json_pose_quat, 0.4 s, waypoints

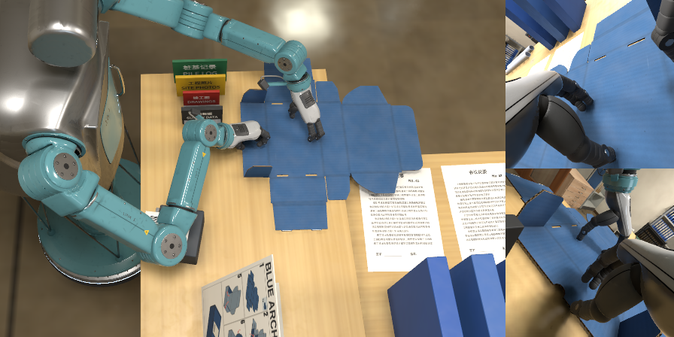R 489 7 27, 19 7 -98, 92 33 20, 31, tips 15 22 125, 21 68 125, 4 68 125. L 634 67 17, 1 0 -100, -60 80 -1, 70, tips 15 -3 124, 21 -89 125, 4 -89 125. Base. Camera 400 -711 1453, 6 41 -91, 100 -1 6
{"right": {"position": [0.489, 0.007, 0.027], "rotation": [0.059, 0.574, 0.812, 0.085], "gripper": 0.031, "thumb": [0.015, 0.022, 0.125], "index": [0.021, 0.068, 0.125], "middle": [0.004, 0.068, 0.125]}, "left": {"position": [0.634, 0.067, 0.017], "rotation": [0.006, -0.318, 0.948, -0.002], "gripper": 0.070, "thumb": [0.015, -0.003, 0.124], "index": [0.021, -0.089, 0.125], "middle": [0.004, -0.089, 0.125]}, "base": [0.000, 0.000, 0.000]}

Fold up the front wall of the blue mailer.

{"right": {"position": [0.499, 0.007, 0.047], "rotation": [0.060, 0.574, 0.812, 0.084], "gripper": 0.026, "thumb": [0.015, 0.026, 0.125], "index": [0.021, 0.068, 0.126], "middle": [0.004, 0.069, 0.125]}, "left": {"position": [0.631, 0.070, 0.003], "rotation": [0.004, -0.312, 0.950, -0.002], "gripper": 0.068, "thumb": [0.015, -0.005, 0.125]}, "base": [-0.001, 0.000, 0.000]}
